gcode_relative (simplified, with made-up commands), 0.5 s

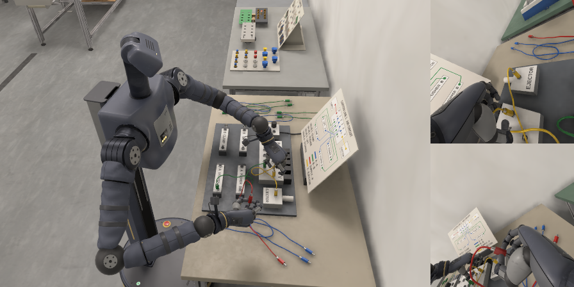R 483 -102 201, 10 97 -22, 99 -11 -5, 2, tips 19 34 106, 20 56 108, 7 45 62, -10 43 56, -22 42 51. L 528 185 79, 6 1 -100, -81 58 -4, 28, tips 16 -17 107, 16 -77 109, 6 -44 78, -10 -41 65, -21 -39 59. Base. Camera 649 -961 1250, -24 71 -66, 96 29 -4

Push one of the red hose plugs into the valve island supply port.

T1 G91 G1 X0.0 Y0.0 Z0.0 A0.0 B0.0 C0.0 S0.0
T2 G91 G1 X-0.2 Y-0.1 Z31.8 A0.0 B0.0 C0.0 S45.7
T2 M100 (thumb) 0.1 7.6 12.5
T2 M100 (index) -0.5 -7.7 10.5
T2 M100 (middle) 0.5 -0.1 -1.9
T2 M100 (ring) 0.0 1.0 0.4
